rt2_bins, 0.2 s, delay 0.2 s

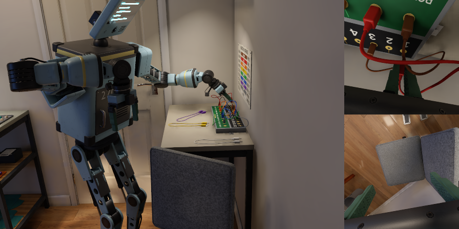R 377 -264 247, 0 0 -100, 1 100 0, 110. L 412 713 77, 58 32 -75, -48 88 0, 11. Base. Camera 1125 -1091 637, -51 80 -32, 85 52 -6

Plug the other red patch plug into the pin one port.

0 128 128 128 128 128 128 0 128 128 128 128 128 128 255 128 128 128
